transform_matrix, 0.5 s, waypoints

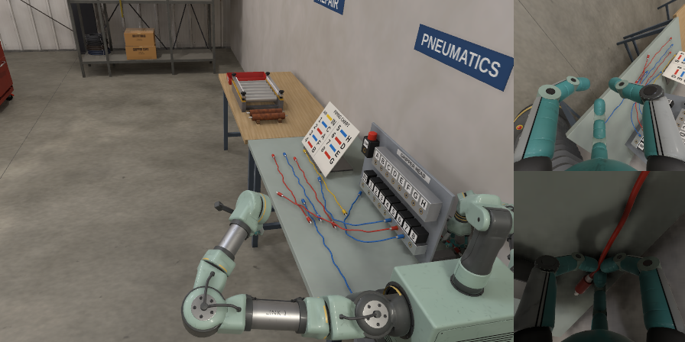R 580 -499 0, 0 -4 -100, 3 -100 4, 4, tips 0 -11 132, 8 6 132, -7 5 132. L 448 432 329, 62 0 -79, 79 0 62, 31, tips 0 24 147, 20 -12 147, -20 -11 146. Base. Camera -475 599 1112, 83 -18 -52, -19 -98 4
right matrix: 1.000 0.031 0.001 0.580 0.031 -0.999 -0.037 -0.499 0.000 0.037 -0.999 0.000; gripper: 0.004; thumb: 0.000 -0.011 0.132; index: 0.008 0.006 0.132; middle: -0.007 0.005 0.132
left matrix: 0.006 0.788 0.616 0.448 1.000 -0.003 -0.005 0.432 -0.001 0.616 -0.788 0.329; gripper: 0.031; thumb: 0.000 0.024 0.147; index: 0.020 -0.012 0.147; middle: -0.020 -0.011 0.146
base: 0.000 0.000 0.000

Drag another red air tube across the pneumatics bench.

right matrix: 1.000 0.023 -0.004 0.569 0.022 -0.999 -0.039 -0.486 -0.005 0.039 -0.999 0.201; gripper: 0.000; thumb: 0.000 0.000 0.125; index: -0.006 -0.003 0.120; middle: 0.005 -0.004 0.120
left matrix: 0.006 0.789 0.615 0.448 1.000 -0.003 -0.005 0.432 -0.002 0.615 -0.789 0.329; index: 0.021 -0.012 0.147; middle: -0.021 -0.012 0.146
